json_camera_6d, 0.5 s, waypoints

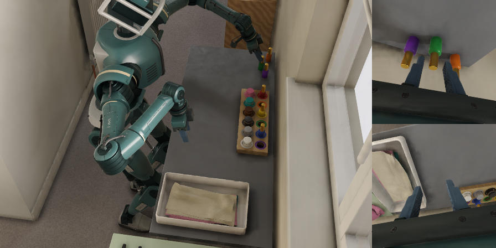R 0 34 1574, 21 67 72, 10 -74 66, 46. L 352 -323 2054, 47 59 65, 3 -75 66, 36. Base. Camera 1399, 0 -67 -75
{"right": {"position": [0.000, 0.034, 1.574], "rotation": [-0.973, 0.067, 0.219, 0.098, -0.742, 0.663], "gripper": 0.046}, "left": {"position": [0.352, -0.323, 2.054], "rotation": [-0.883, 0.290, 0.369, 0.031, -0.750, 0.661], "gripper": 0.036}, "base": [0.000, 0.000, 0.000]}

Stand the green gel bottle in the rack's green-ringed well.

{"right": {"position": [0.001, 0.034, 1.574], "rotation": [-0.974, 0.070, 0.217, 0.096, -0.740, 0.665], "gripper": 0.047}, "left": {"position": [0.362, -0.311, 2.068], "rotation": [-0.882, 0.295, 0.366, 0.026, -0.746, 0.665], "gripper": 0.036}, "base": [0.000, 0.001, 0.001]}
